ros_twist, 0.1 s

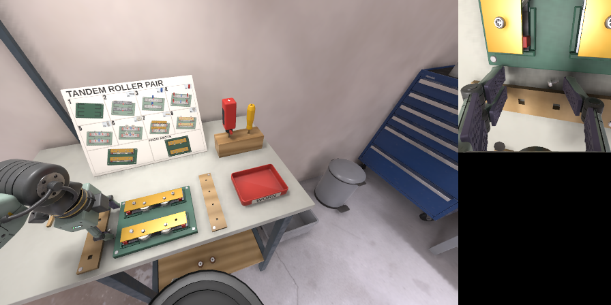R 548 223 29, 23 0 -97, -97 1 -23, 70. Base. Head -18 43. Camera 235 -25 487, 70 -23 -68, -31 -95 0

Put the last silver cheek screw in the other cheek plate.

twist: {linear: {x: 0.014, y: 0.020, z: -0.002}, angular: {x: 0.00, y: 0.00, z: 0.00}}
gripper: {position: 0.070}
cmd_vel: {linear: {x: 0.000, y: 0.000}, angular: {z: 0.00}}
head: {pan: 0.00, tilt: 0.00}
